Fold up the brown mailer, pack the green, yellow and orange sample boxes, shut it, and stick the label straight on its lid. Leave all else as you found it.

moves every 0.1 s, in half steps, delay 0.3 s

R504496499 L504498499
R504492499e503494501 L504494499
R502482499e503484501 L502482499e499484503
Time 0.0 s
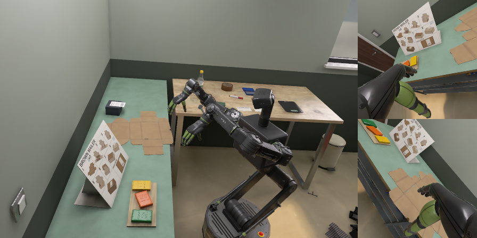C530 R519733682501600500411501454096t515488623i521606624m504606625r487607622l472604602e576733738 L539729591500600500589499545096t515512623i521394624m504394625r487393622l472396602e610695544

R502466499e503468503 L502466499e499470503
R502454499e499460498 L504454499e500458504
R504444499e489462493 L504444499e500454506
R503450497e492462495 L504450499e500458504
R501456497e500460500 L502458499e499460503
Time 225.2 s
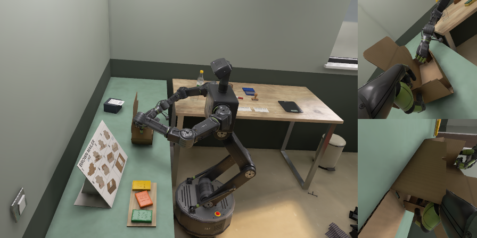C530 R452773702418556513485501401000t514534608i520547607m506546565r490543556l478542551e530742785 L460747642497598520514521403022t517479606i517427608m507456575r490460566l479461559e528714577

L501498558506500500500
L501506556508500502500
L500514554508500502500
L500524550508500502500
L500534546508500500500t500499499e491522520
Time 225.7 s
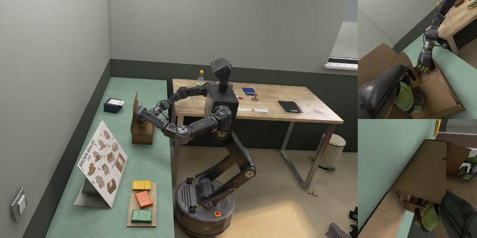C530 R452773702418556513485501401000t514534608i520547607m506546565r490543556l478542551e530742785 L460746659497597524512525404022t516479607i517427608m507456575r490460566l479461559e523714583

L500544538508500500500e495526516
L501550530508500502500e497532514
L501554520508500502500
L502548508508500500500
L503506486508500500500
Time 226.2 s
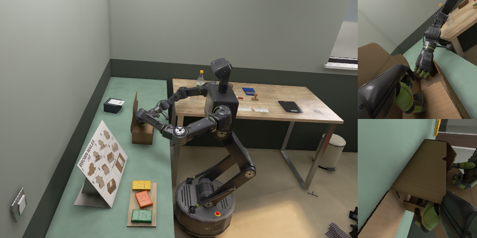C530 R452773702418556513484501401000t514534608i520547607m506546565r490543556l478542551e530742785 L459756671496595531512531406022t516479606i517427608m507456575r490460566l479461559e521721588

L502456466510500502500
L502420452514500503500
L502410446516500503500e518474465
L502426450514500501500
L502448456512500501500t500501501
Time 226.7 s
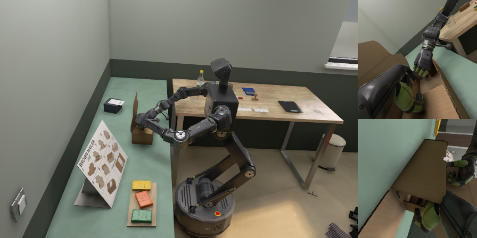C530 R452773702418556513484501401000t514534608i520547606m506546565r490543556l478542551e530742785 L460752666495592539511540409021t516478606i517427608m507456575r490460566l479461559e524724585

L502460460510500500500
L502462454510500500500
L503466432512498501500
L502472406516496503500
L503488394518494503500e538508464
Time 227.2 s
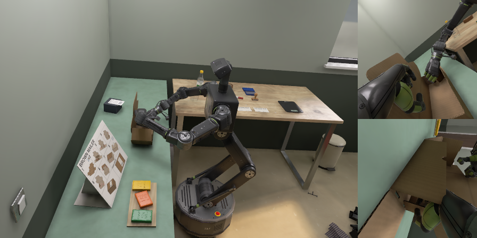C530 R452773702418556513484501401000t514534608i520547606m506546565r490543556l478542551e530742785 L460737654493587549511550414022t516479607i517427608m507456575r490460566l479461559e528720578

L503500398518494503500e535510470
L501504438512496501500
L501500480
R504518500502502510500
L500498504
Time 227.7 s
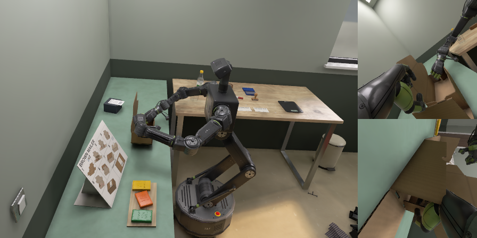C530 R452773702418556513484501401000t514534608i520547606m506546565r490543556l478542551e530742785 L460734630489578561514562423022t516479607i517427608m507456575r490460566l479461559e537723570

hold
Lt501502504i499497506m499500504r500500501
Lt501510512i500486514m499497520r500501514l501502505
Lt501521517i501475516m498476542r499489539l501500526
Lt500529512i505472509m498445545r496454554l497477546
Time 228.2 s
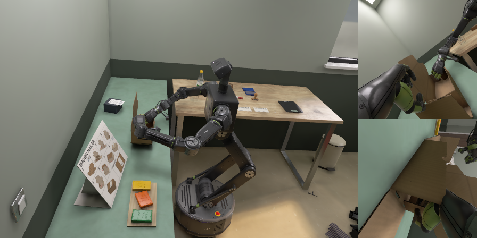C530 R452773702418556513484501401000t514534608i520547606m506546564r490543556l478542551e530742785 L460734630489578561514562423023t517480608i516427609m506457575r490460566l479461559e537723570

Lt500523504m499447530r498436542l492442540
Lt498512500i504493500m500463510r499444518l492440520
Lt498505499i501498500m500482500r501475501l496458499
Lr500490498l499482493
L502500498t499497501i500503501m500502500r500499499l500498499
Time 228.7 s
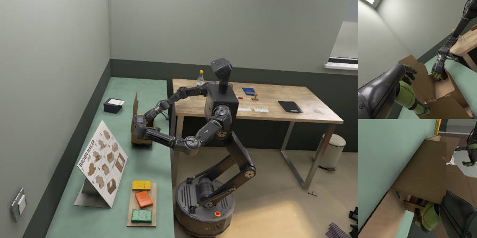C530 R452773702418556513484501401000t514534608i520547606m506546564r490543556l478542551e530742785 L460734630489579561514562423096t517510623i521395624m504403626r487404624l473414609e537723570

L505514476502496504500t500484501i500512501m500512500r500509499l501510504
L506536446506492506500t500484501i500511501l500511505
L509548426510490508500i500512500m500511500r500511500l500505502
L509552422510490508500t500498500i500509500m500505500r500504500l500501500
L504558454506494510500t500497500i500505500m500505500r500505500e520544503
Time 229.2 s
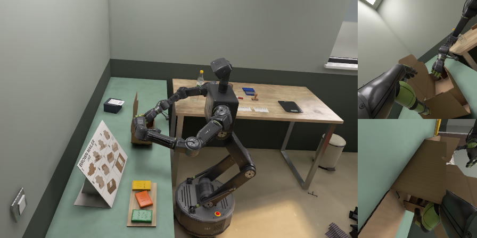C530 R452773702418556513484501401000t514534608i520547606m506546564r490543556l478542551e530742785 L460738625485577562515564424079t515499625i521405626m504406625r488404622l473410609e540725568

L496570496501500512500i500499500m500500499r500505500l500501500e501554522
L490564542501506514500t500490500i500501500m500501500e485548531
L487544573501512514500t500499500i500501500e474534537
L488524588501514514500t500491500i500507500m500504500e470524537
L490510590501512512500t500503500i500502500m500502500
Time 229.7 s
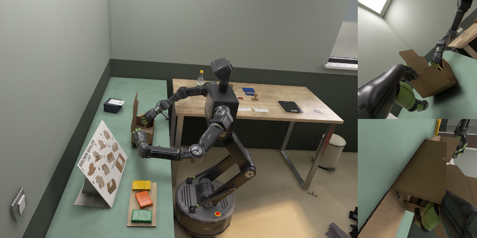C530 R452773702418556513484501401000t514534608i520547606m506546564r490543556l478542551e530742785 L460754618476571566510569428067t515493625i521411626m504411625r488412622l472411609e544737570

L492504586500510510500
L494506582500508508500
L499510574498508508500
L509514566498508506500
L510512548488504503500i501499500e492496506
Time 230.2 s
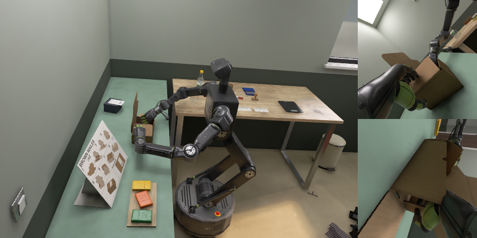C530 R452773702418556513484501401000t514534608i520547606m506546564r490543556l478542551e530742785 L457758641476568569495570429063t515492625i521414626m504414625r488413622l472411609e537742579

L505510528474498499500
L499506518466494496500t501497500i500501500m500501500r500506500l500506500
L499508518464494496500t501492500i500503500m500502500
L499508516464494496500t501491500i499504500
L499510514466492498500
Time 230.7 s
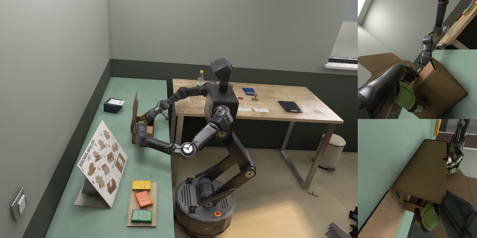C530 R452773702418555513484501401000t514534608i520547606m506546565r490543556l478542551e530742785 L458761651476577559492559420067t514496624i521413625m504414625r488413622l472411609e535741581

L499512514468492499500t502491500
L499512514466494496500t502492500i500501500
L499514514466494496500t502495501e478462509
L499514514468492499500t502496501i500499500m500499500
L500510510476494499500t502496501
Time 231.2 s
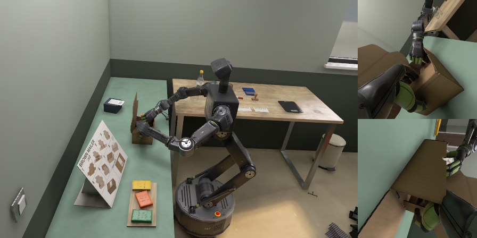C530 R452773702418555513484501401000t514534608i520547607m506546565r490543556l478542551e530742785 L457764653475593527499528404064t514495624i520416625m504415625r488418622l472417609e530731580

Lt502496500i500499500
Lt501491500
Lt501487500i500502500m500501500
Lt501486500i500503500m500502500
L502506498t501484500i500505500
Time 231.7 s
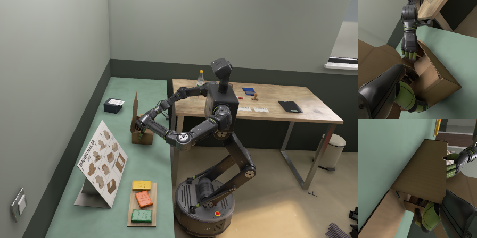C530 R452773702418556513484501401000t514534608i520547607m506546565r490543556l478542551e530742785 L457766654475596510502511401067t515497624i520414625m504415625r488418622l472417609e526725582

L500512494498500500500t502484500i500506500m500502500
L500518494496498498500t502482499i500509500m500504499r500502500l500502500
L502522494496498498500t502483499i500510500m500505500r500503500l500503500
L502522496496500500500t502482498i500510499m500505499r500504500l500504500
L502522496496500500500t503481498i500510499m500505500r500505500l500504500
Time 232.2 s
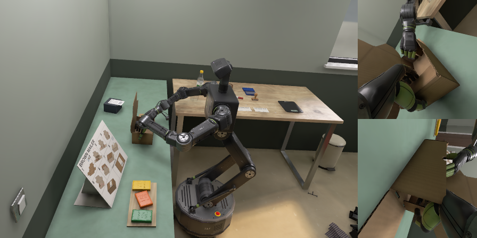C530 R452773702418556513484501401000t514534608i520547607m506546565r490543556l478542551e530742785 L457768653475596508503509400058t514490624i520417625m504417625r488419622l472417609e527725581

L500522498496498498500t503480497i500510499m500506499r500505500l500505500
L500522498496498498500t503480497i500510499m500506500r500505500
L502520498496498500500t503479496i500509499m500506499r500505500l500504500
L502518498t503478496i500508499m500505500r500505500l500504500
L502516500496500498500t503478495i500507499m500505499r500504500l500505500
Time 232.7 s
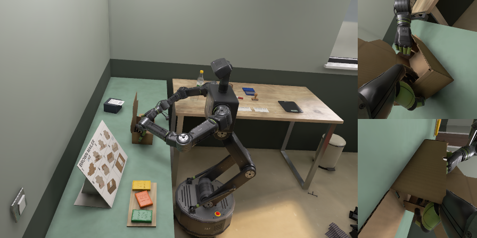C530 R452773702418555513484501401000t514534608i520547607m506546565r490543556l478542551e530742785 L457772651475597504504505400041t515482624i520427625m504425624r488425622l472423609e527726581

L502514500496500498500t503477495i500508499m500505500r500504500l500504500
L502510500496500498500t503477494i500510498m500505499r500504500l500504500
L502510498496498498500t504476494i500511498l500503500
L502508498t504476493i500513497m500506499r500503500l500503500
L502506496t504476493l500503500
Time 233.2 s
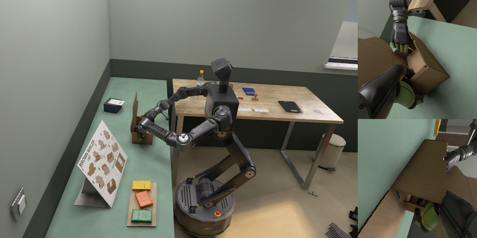C530 R452773702418555513484501401000t514534608i520547607m506546565r490543556l478542551e530742785 L457774649475597499505501400026t514474623i521433624m504432624r488432622l472430609e527726581

Lt505475492i500515496m500508498r500503500l500503500
L502504498t505474491i499516495m500509497r500504499l501503500
L502504498t505473490i499517495r500506498
L502502498r500506498
Ll500501500
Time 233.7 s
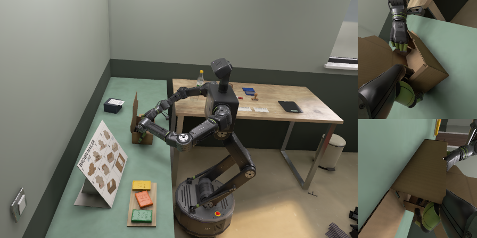C530 R452773702418555513484501401000t514534608i520547607m506546565r490543556l478542551e530742785 L457774648475597498506500400020t514470623i521435625m504435624r488435622l472435609e527726581

hold
hold
L506500504501502514500t504483495i500510497m500505498r500503499
L508498506503504526500t501496499i500502499m500501499r500501500
L510498506503504530500t500499500i500499500m500499500r500499500e527504471
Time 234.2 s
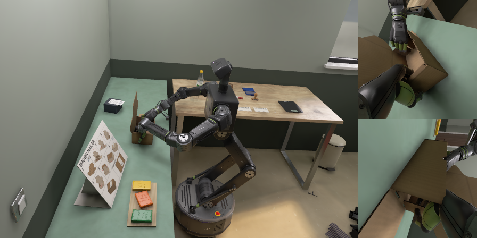C530 R452773702418555513484501401000t514534608i520547607m506546565r490543556l478542551e530742785 L457775648475597498505499400018t514469623i521436625m504435624r487437622l473436609e527726581

L510502506501502532500i499500500m500499500r500499500
L508506502499498530500i500501500
L506508502497498526500t502499500i500499500m500498501r500499500l500497500
L504512502497500516500t503494500i501502500m500499501r500502500l500500501
L502514500500500506500t503490498i500504499
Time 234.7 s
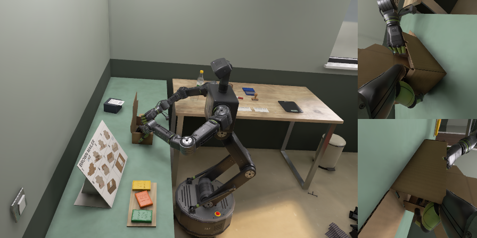C530 R452773702418555513484501401000t514534608i520547607m506546565r490543556l478542551e530742785 L457774649450587498504500400024t513474624i520434625m504435624r487437621l473436609e534727574

L502516500t502485497i500507499m500502500l500502500
L502516502t502487497i500506498
L502516502t502489498i500504499
Lt503491499i500502500m500499500
Lt503493499i500501500
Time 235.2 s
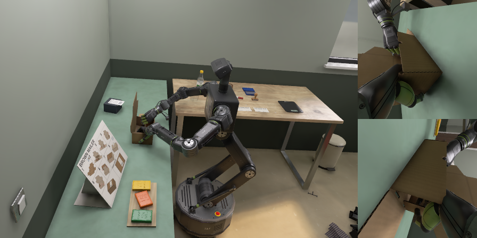C530 R452773702418555513484501401000t514534608i520547607m506546565r490543556l478542551e530742785 L458776649444583498504500400023t513473624i521435625m504435625r487438621l472437609e536729573

Lt503494499i500501500
Lt503496499i500500499m500499500
L500520500m500499500
L500528500t502497499i500499500
L502532500t502493499i500502500
L502534500t502489498i500504500m500501500
L500534498t503483496i500507498m500503499
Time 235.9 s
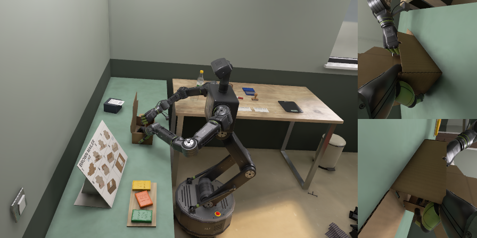C530 R452772702418555514484501401000t514534608i520547607m506546565r490543556l478542551e530742785 L458776649444583498504500400026t514475624i521434625m504434625r487438621l472437609e535729573

L500534498t503484496
Lt503486497i500504499m500501500
Lt503488498
Lt503489498i500502500
Lt503490498m500499500
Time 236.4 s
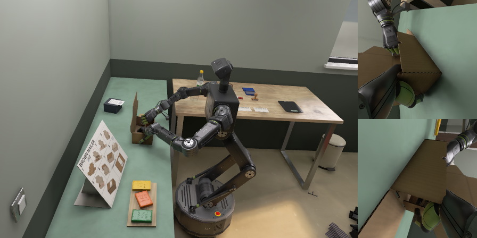C530 R452772702418555514484501401000t514534608i520547607m506546565r490543556l478542551e530742785 L458777649445584498504500400022t513474624i521436624m504436624r487438621l472437609e535729574

Lt503492499i500501500
Lt503493499m500499500
L500532498t503491498
L498522494502500504500t504481495i500507498m500502499
L498514490502502504500t505470490i500512496m501505498
L498508490502502506500t505467488i500515495m501506498
L498504492t505467488i499515495m500506499r500501500l500501500
L498502494t505468487i499514495
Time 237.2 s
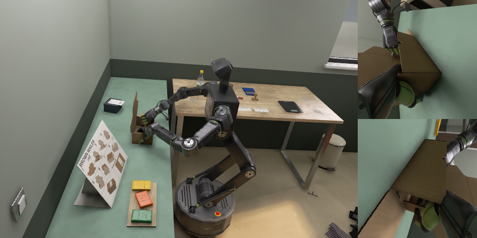C530 R452772702418555514484501401000t514534608i520547607m506546565r490543556l478542551e530742785 L458776649446584498504500400024t513474624i521436625m504435624r487438621l472437609e535729574

L498500494t504469487
L500498496
L500496496
L500494496m501503498
hold
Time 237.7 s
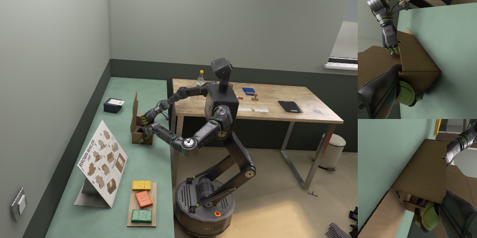C530 R452772702418555514484501401000t514534608i520547607m506546565r490543556l478542551e530742785 L457776648445583496505498400015t514470624i521439624m504440624r487439621l472438609e535729573

L500494496t503470488m500504498
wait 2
L502494500504502502500t501485495i500506498m500502499
L502494504t500501500i500501500m501500500
L502498504504502502500t500501500i500499500m501499500r500499500l500499500
L502504502
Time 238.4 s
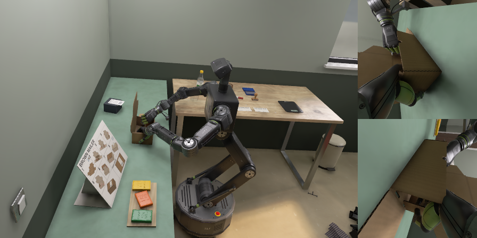C530 R452772702418555514484501401000t514534608i520547607m506546565r490543556l478542551e530742785 L457776648445583496505498400015t515469624i521439624m504439623r487439621l472438609e536728573

L502510500m500499500
L502514500r500499500
hold
L502514498t500496499m500501500
Lt500495499
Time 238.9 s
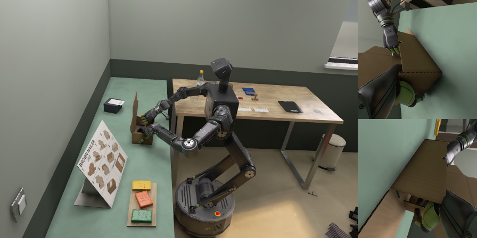C530 R452773702418555514484501401000t514534608i520547607m506546565r490543556l478542551e530742785 L457776649444583498504500400021t515474625i521437624m505438623r487439621l472437609e536729573

Lt501495499i500498501m499497502r500501500
Lt501491498i500500501m499497501r500502500l500501500
L500524498t502488498i500502500m500499501
L500534498t502490498
L502540498i500502499
L502544498t501492499m500499500
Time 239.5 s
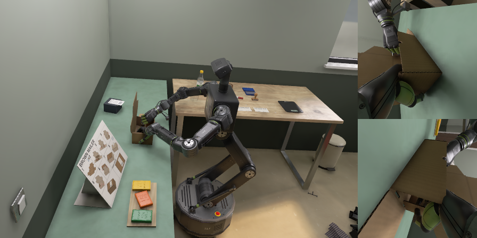C530 R452773702418555514484501401000t514534608i520547607m506546565r490543556l478542551e530742785 L458776649445583498504500400023t514474624i521436626m504436625r487439621l472437609e536729573

Lt501493499i500499500
Lt502494499
hold
hold
hold
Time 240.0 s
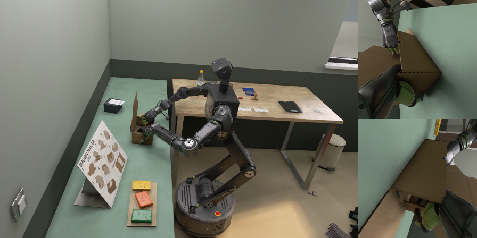C530 R452772702418555514484501401000t514534608i520547607m506546565r490543556l478542551e530742785 L458777649446584498505500400022t513474625i521437625m504436625r487440621l472438609e535729574

L498528494500502506500t503485497i500504499m500502500
L498514490502502506500t504474492i500510497m500505498e508498490
L496508490t505465487i499515495m500507497e511498488
L498504492
L500502496t504467486i499513495m500505498r500501500l500501500
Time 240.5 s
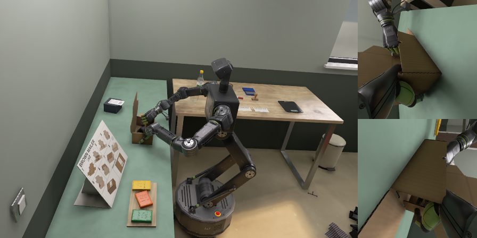C530 R452773702418555514484501401000t514534608i520547607m506546565r490543556l478542551e530742785 L458777649446584498504500400021t513473625i521437625m504436625r487440621l472438609e535728573

L500502496m500504499
L500498498
L500496498
L500494498t503469487
hold
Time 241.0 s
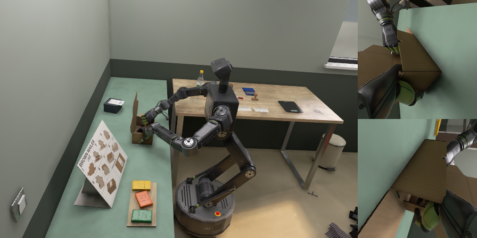C530 R452772702418555514484501401000t514534608i520547607m506546565r490543556l478542551e530742785 L457776648445584496505498400013t515469624i521441624m504441623r487441621l472439609e535728573

Lt502470487
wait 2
L502498498t501474489i500509497m500503499
L502500496t500477491i500508497m500502499
L502504496t500479492i500507498m500501500
L502506496t499480493i500506498
Lt499481493i499505498m500501500
Lt499482494
Lm500501500
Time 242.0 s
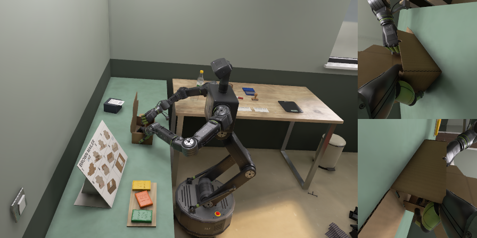C530 R452772702418555514484501401000t514534608i520547607m506546565r490543556l478542551e530743785 L457776648445583496505499400013t515469624i521440624m504440624r487441621l472439609e535728573

Lt499482494i500505499
L500506496t498483494i500504499
L500516496
L502524496
L502528494
L500532494t503482495
L500532494504506504500
hold
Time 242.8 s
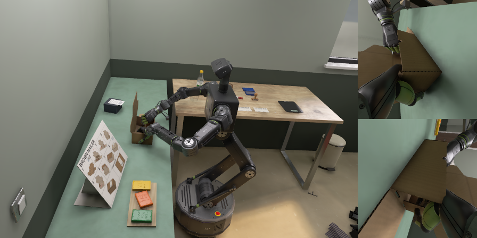C530 R452772702418555514484501401000t514534608i520547607m506546565r490543556l478542551e530742785 L457776648445583496506499400014t514470624i521441624m504440624r487441621l472439609e535728573

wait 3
L502534494t501491498i500502500
Lt500501500i500501500
L502536494t500499500i500500499
L500538492t500499500i500500499
hold
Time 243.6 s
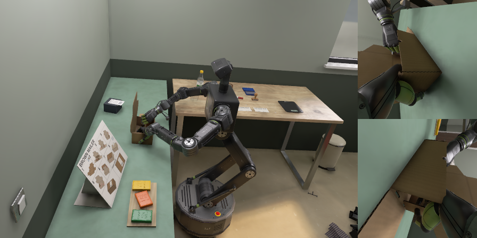C530 R452773702418555514484501401000t514534608i520547607m506546565r490543556l478542551e530743785 L457776648445584497505500400015t514471625i521441624m504441624r487441621l472439609e535729573

hold
Lt501496499i500501500
Lt501495499i500501501m500499500
Lt501494499
hold
L500536490i500497501m500502501r500505500l500505500
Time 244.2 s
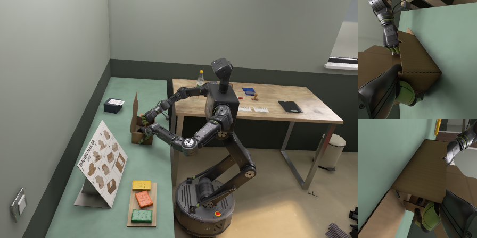C530 R452772702418555514484501401000t514534608i520547607m506546565r490543556l478542551e530743785 L457777648446584498504501400018t514473625i521440625m504440624r487441621l472439609e535729573

L500534490t501496499
L500532490m500503501r500505500l500505500
L500532490500502506500t502489498i500503499m500499500r500502499l501500500
L500530490498500506500t503477493i500510497m500502498
L500532492496498504500t504466487i500516494m500505496
L500532494496498504500t504465485i499514494r501504498l500499500
L502530498494498504500i499512495m500505498
